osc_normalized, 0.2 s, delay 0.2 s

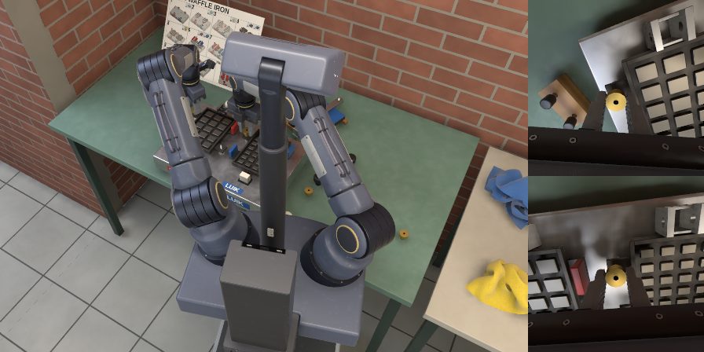R 494 196 943, 0 0 -100, -33 -94 0, 26. L 560 397 944, 1 1 -100, -68 -74 -1, 25. Base. Camera -560 -105 2096, 60 14 -79, 21 -98 -1

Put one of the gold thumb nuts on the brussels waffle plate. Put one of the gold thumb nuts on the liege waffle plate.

[0.000, 0.000, 0.000, 0.001, 0.010, -0.663, 1.00, 0.000, -0.001, -0.002, -0.006, 0.006, -0.669, 1.00, 0.000, 0.000, 0.000]
